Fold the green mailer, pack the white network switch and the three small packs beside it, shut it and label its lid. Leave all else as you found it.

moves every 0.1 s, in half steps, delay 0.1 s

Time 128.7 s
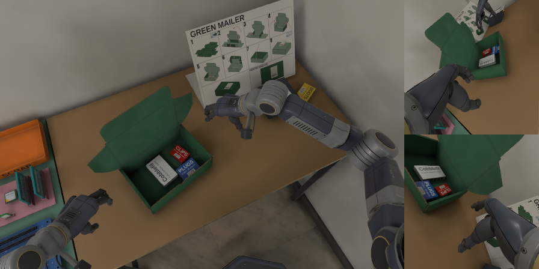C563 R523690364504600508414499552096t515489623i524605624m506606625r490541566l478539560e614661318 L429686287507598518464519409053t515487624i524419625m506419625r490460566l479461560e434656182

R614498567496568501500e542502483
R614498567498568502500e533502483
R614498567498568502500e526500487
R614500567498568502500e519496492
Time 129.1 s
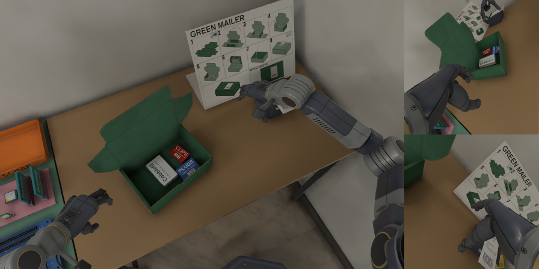C563 R547690378505600503451500587096t515489623i524605624m506606625r490541566l478539560e622662314 L429686287507598518464519409053t515487624i524419625m506419625r490460566l479461560e434656182

R614500569500570502500e514492497
R612498567500570502500e507488503
R614498567500568502500e500486508
R612502567501568504500e492484512
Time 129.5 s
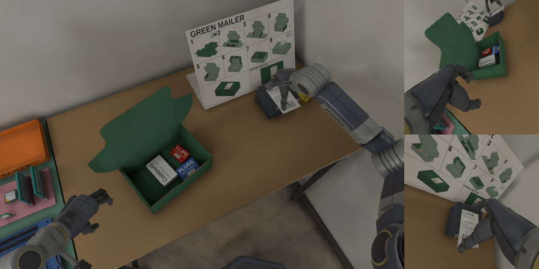C563 R572690393503600500501500600096t515489623i524605624m506606625r490541566l478539560e625660314 L429686287507598518464519409053t515487624i524419625m506419625r490460566l479461560e434656182

R611510565501568504500e485482515
R602530559502562502500e479488517
R588562551502552502500e472502514
R563582538502540502500e467512511
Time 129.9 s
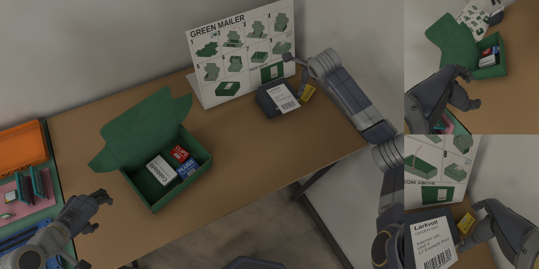C563 R595695407500600499548500588096t515489623i524605624m506606625r490541566l478539560e621658316 L429686287507598518464519409053t515487624i524419625m506419625r490460566l479461560e434656182

R535584521502524500500e472518504
R514564507
R502532500
hold
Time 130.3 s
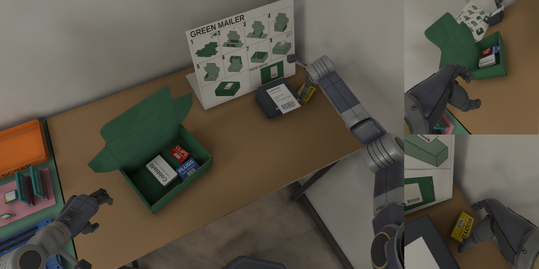C563 R603710411500600500561500579096t515489623i524605624m506606625r490541566l478539560e618661317 L429686287507598518464519409053t515487624i524419625m506419625r490460566l479461560e434656182

R500498498500500500500
R500498498
hold
hold
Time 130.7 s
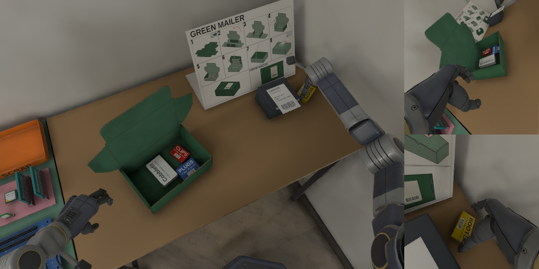C563 R602711411500600500561500579096t515489623i524605624m506606625r490541566l478539560e618661317 L429686287507598518464519409053t515487624i524419625m506419625r490460566l479461560e434656182

hold
R499498496
R497498496
R500498498
hold
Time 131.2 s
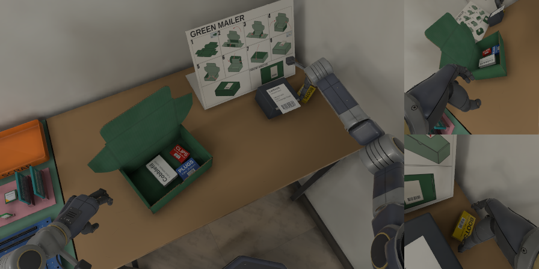C563 R602711411500600500561500579096t515489623i524605624m506606625r490541566l478539560e617661317 L429686287507598518464519409053t515487624i524419625m506419625r490460566l479461560e434656182

hold
R500514498t500505501i500497501m500497500
R500530498t500507501i500495501m500495500
R500530498t500507501
R502518498i500496500m500495500
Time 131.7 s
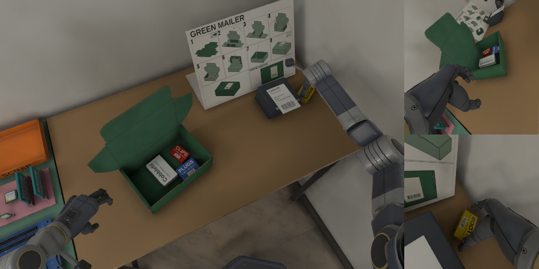C563 R602715411500600500561500579093t515493624i524601626m506602625r490541566l478539560e616663316 L429686287507598518464519409053t515487624i524419625m506419625r490460566l479461560e434656182

R502508498i500496500m500495500
Ri500496500m500495500
Ri500496500m500495500
Ri500496500m500495500
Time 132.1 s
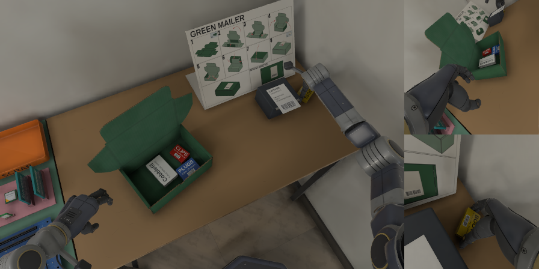C563 R602717411500600500561500580084t516497626i524596626m506597625r490541566l478539560e616663316 L429686287507598518464519409053t515487624i524419625m506419625r490460566l479461560e434656182

Rt499494499i500496500m500495500
Ri500496500m500495500
Ri500496500m500495500
Ri500496500m500495500
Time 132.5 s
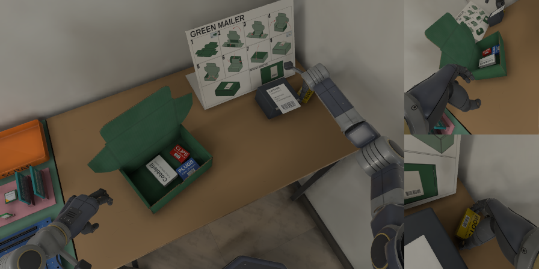C563 R602717411500600500561500579084t515492624i524591626m506591625r490541566l478539560e616663316 L429686287507598518464519409053t515487624i524419625m506419625r490460566l479461560e434656182

Ri500496500m500495500
Ri500496500m500495500
R500492498i500496500m500495500
R500482498i500496500m500495500
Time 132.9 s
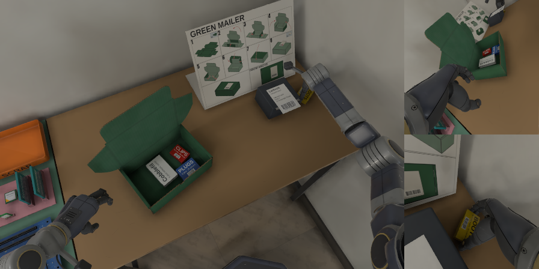C563 R602717411500600500561500579080t515491624i524586626m506586625r490541566l478539560e616663316 L429686287507598518464519409053t515487624i524419625m506419625r490460566l479461560e434656182

R502464498i500496500m500501500
R502456498t501508502i500499500m500498500
R500468498t501519504i500495500m500493499r500500498l501500498
Rt501529503i499489499m500488498r500500497
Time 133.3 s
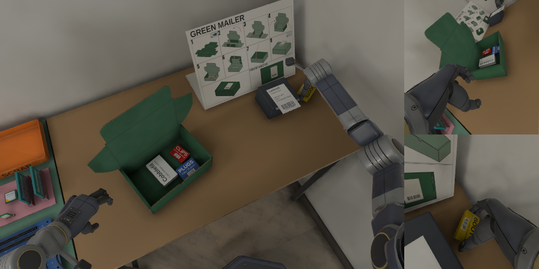C563 R602710411500600500561500580079t515492624i524585626m506585625r490541566l478539560e617661317 L429686287507598518464519409053t515487624i524419625m506419625r490460566l479461560e434656182

Rt500528503i499486499m500486498l501501497
Rm500486497r500500497l501500497
R501490496t500525502r500500497
R494446493l500500498e507478505
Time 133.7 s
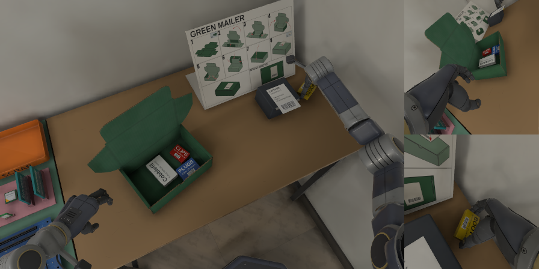C563 R602709411500600500561500579075t515495625i524585626m506585625r490541562l479539556e617661317 L429686287507598518464519409053t515487624i524419625m506419625r490460566l479461560e434656182

R483404487500496500500r500500497l500500498e514460509
R457404470500488500500
R431430453500482500500r500501497l500501498
R410464441500476500500
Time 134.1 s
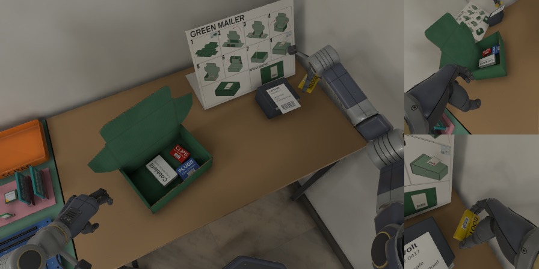C563 R595692407500600500556500583075t515495625i524585626m506585625r490540559l479539554e621656317 L429686287507598518464519409053t515487624i524419625m506419625r490460566l479461560e434656182

R399490433500472500500e495518495
R394500430498472500500r499501498l500501498e489516498
R393500428498472500500e482516502
R393500428498470500500e474516503
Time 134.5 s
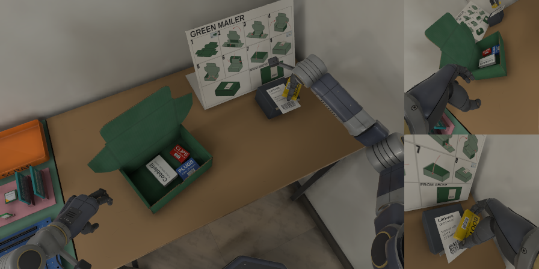C563 R573689393500600501539499592075t515495625i524585626m506585625r490542557l478541552e619660316 L429686287507598518464519409053t515487624i524419625m506419625r490460566l479461560e434656182

R392500430498470500500e469512506
R394500430498472500500e463508510
R394500430500472500500e460506512
R394498430500472502500e454502513
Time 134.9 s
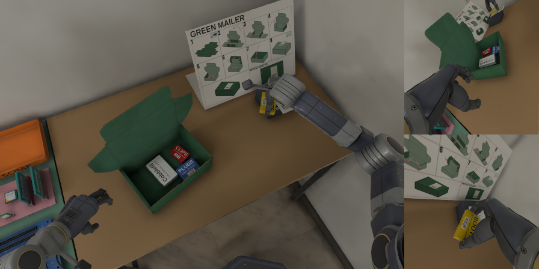C563 R550689378501600500518500598075t515495625i524585626m506585625r490542556l478541551e612662318 L429686287507598518464519409053t515487624i524419625m506419625r490460566l479461560e434656182

R396500429498472500500e448498515
R396498429498472500500e442498514
R394498432500472502500e437500511
R394498432500470502500e435496509
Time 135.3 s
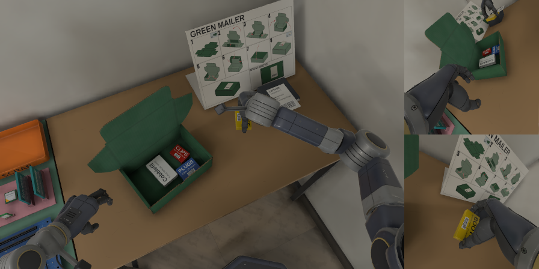C563 R527690363500600500496500600075t515495625i524585626m506585625r490542556l478541551e600662321 L429686287507598518464519409053t515487624i524419625m506419625r490460566l479461560e434656182

R396500429500470500500e430492508
R396498429500472500500e425490505
R396498431500472500500e422490499
R396498431498472500500e422488496
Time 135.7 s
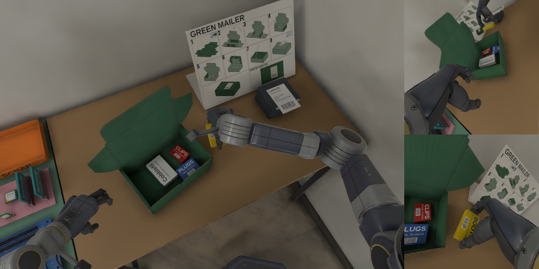C563 R503690348500600500475500597075t515495625i524585626m506585625r490542556l478541551e584660322 L429686287507598518464519409053t515487624i524419625m506419625r490460566l479461560e434656182

R396498431498472502500e421488492
R396498431500472502500e420486486
R398498431500472502500e418484480
R398498431500472502500t500524502m499486498r500501500e420482476
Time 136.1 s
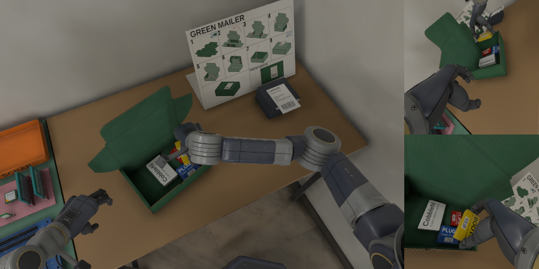C563 R480690333501600500455500589075t515495625i524585626m506585625r490542556l478541551e566656319 L429686287507598518464519409053t515487624i524419625m506419625r490460566l479461560e434656182

R399502433500472502500e420484469
R405520436500474502500e427492464
R419544445500478502500
R455576468500486502500
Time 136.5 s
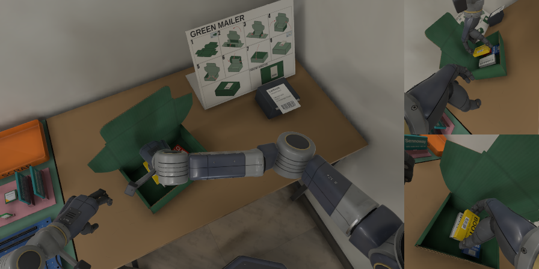C563 R458693319500600500438500578075t515495625i524585626m506585625r490543556l478541551e550655312 L429686286507598518464519409053t515487624i524419625m506419625r490460566l479461560e434656182

R488598492
R504588501
R507564503e504522491
R504540501
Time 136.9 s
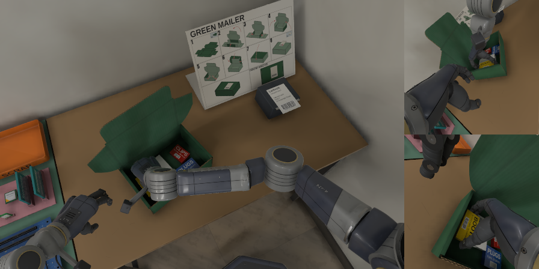C563 R454711317500600500435500576075t515495625i524585626m506585625r490543556l478541551e550662308 L429686287507598518464519409053t515487624i524419625m506419625r490460566l479461560e434656182

R504524499
R504512499500500500500
hold
hold
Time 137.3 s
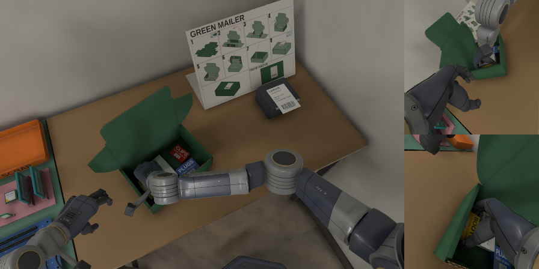C563 R454716317500600500435500576075t515495625i524585626m506585625r490543556l478541551e551663307 L429686286507598518464519409053t515487624i524419625m506419625r490460566l479461560e434656182

Lt500501500i500499500
Lt500506501i500493502m500496501r500501505l501500501
Lt500515501i499484501m499488501r499499525l501503513
Lt500521499i498482499m498480500r497474550l499491537
Lt500519497i498484497m498479499r498442549l493459546
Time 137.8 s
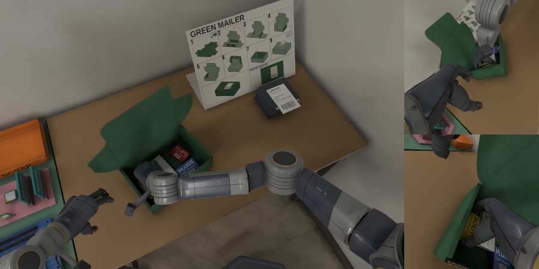C563 R454716317500600500435500576075t515495625i524585626m506585625r490543556l478541551e550663307 L429686286507598518464519409080t515501625i523404626m505408626r489458594l480464576e434656182

Lt500511498i498490498r499441529l491438529
Lr500458505l494449506
Lr500482498l499474494
Ll501491496
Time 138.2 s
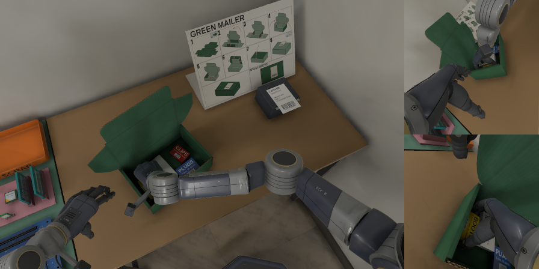C563 R454716317500600500435500576075t515495625i524585626m506585625r490543556l478541551e551663307 L429686286507598518464519409096t515512623i521394624m504394625r488396622l472402605e434656182

Rt500512502i499493500m500493499 L497484505497486495500t500492501i500511501m500509500r500507499l501515504
Rt500499500i500499500m500499500 L486460513492462483500t500484501i500512501m500512500r500511500
R502498500t500499500i500502500m500501500 L477450519490442471500t500485501i500513500m500512500r500511500
R504494499t500499500i500503500m500503500 L472460522491430465500t500488500i500511500m500512500r500511500e488462502
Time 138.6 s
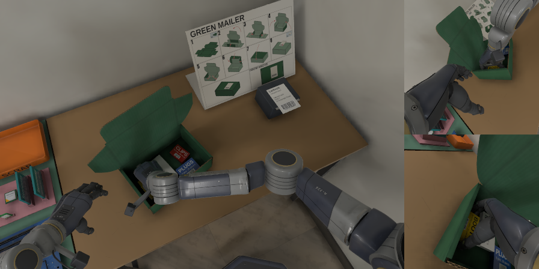C563 R454716317500600500435500576079t515491624i524586626m506586625r490543556l478541551e550663307 L426679289514598516490517402077t515498624i521407625m504405625r488405622l472416609e433651182

R504486499t500499500i500504500m500504500 L470476522496424460500t500489500i500512500m500512500r500511500e493470495
R502476500t500498499i500510500m500510500r500499502l500499501 L469486520502422461500t500494500i500505500m500511500r500511500e498482488
R512458508t500497499i500512500m500512500r500497503l501497503 L469492519509422462500t500496500i500505500m500505500r500505500e500492490
R529436523r500498506l501498505 L471496518515422462500t500498500i500502500m500501500r500504500e502500489
